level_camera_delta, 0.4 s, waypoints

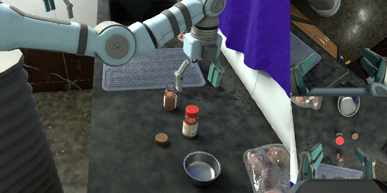R 144 456 638, 0 100 0, -95 0 -33, 93. L -350 458 1137, 0 100 0, -78 0 62, 120. Camera 647, 0 62 79, 100 0 0

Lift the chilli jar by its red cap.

R500523500500500500477 L500500500
